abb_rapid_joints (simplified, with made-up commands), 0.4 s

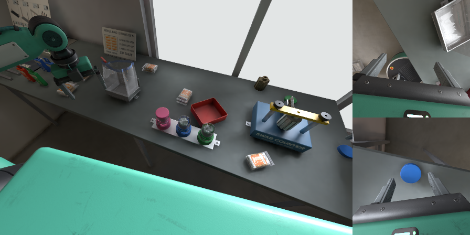R joints 87 85 -96 94 -91 82 -94, 493 -604 50, 0 0 -100, -97 -24 0, 75. L joints 125 85 -119 121 96 -94 79, 433 449 158, 0 0 -100, 69 -72 0, 110. Torso joints 577. Base. Camera 124 17 538, 57 14 -81, 24 -97 0
T_ROB_R: MoveAbsJ [87.4,84.6,-95.7,94.3,-90.8,81.9,-94.2], v10, fine, tool0;
T_ROB_R: g_MoveTo 75.2;
T_ROB_L: MoveAbsJ [125.1,85.0,-118.7,120.9,95.7,-94.0,79.0], v10, fine, tool0;
T_ROB_L: g_MoveTo 109.9;
Set_torso [577.5];
Set_base [0.0,0.0,0.0];

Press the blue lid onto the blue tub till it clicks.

T_ROB_R: MoveAbsJ [89.4,83.4,-102.9,93.4,-90.8,76.6,-93.8], v100, fine, tool0;
T_ROB_R: g_MoveTo 65.2;
T_ROB_L: MoveAbsJ [125.3,85.0,-118.8,120.9,95.7,-94.0,79.0], v10, fine, tool0;
